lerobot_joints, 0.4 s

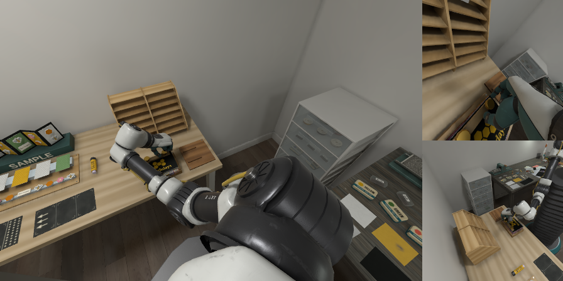R joints 30 2 68 -36 -100 91, 501 -354 79, 0 0 -100, -13 -99 0, 22, tips 14 21 124, 15 73 125, 7 44 67, -10 41 59, -22 41 53. Torso joints 459. Base. Head -55 48. Camera 38 -68 710, 39 -55 -74, -82 -58 0
{"j1.pos": 29.6, "j2.pos": 1.9, "j3.pos": 67.8, "j4.pos": -35.9, "j5.pos": -100.0, "j6.pos": 90.9, "grip.pos": 23, "thumb_x.pos": 14.5, "thumb_y.pos": 21.3, "thumb_z.pos": 123.9, "index_x.pos": 15.0, "index_y.pos": 72.8, "index_z.pos": 125.5, "middle_x.pos": 6.8, "middle_y.pos": 44.4, "middle_z.pos": 67.0, "ring_x.pos": -9.6, "ring_y.pos": 41.4, "ring_z.pos": 58.8, "little_x.pos": -22.0, "little_y.pos": 40.7, "little_z.pos": 53.1, "t1.pos": 459.1, "forward.pos": 0.0, "left.pos": 0.0, "turn_left.pos": 0.0, "pan.pos": -54.7, "tilt.pos": 47.9}

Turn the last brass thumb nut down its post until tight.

{"j1.pos": 29.8, "j2.pos": 1.8, "j3.pos": 68.5, "j4.pos": -36.0, "j5.pos": -100.9, "j6.pos": 90.3, "grip.pos": 24, "thumb_x.pos": 14.6, "thumb_y.pos": 20.1, "thumb_z.pos": 123.9, "index_x.pos": 15.0, "index_y.pos": 73.7, "index_z.pos": 125.5, "middle_x.pos": 6.1, "middle_y.pos": 43.4, "middle_z.pos": 73.7, "ring_x.pos": -9.7, "ring_y.pos": 40.6, "ring_z.pos": 64.0, "little_x.pos": -21.0, "little_y.pos": 39.9, "little_z.pos": 57.5, "t1.pos": 459.1, "forward.pos": 0.0, "left.pos": 0.2, "turn_left.pos": 0.0, "pan.pos": -54.7, "tilt.pos": 47.9}
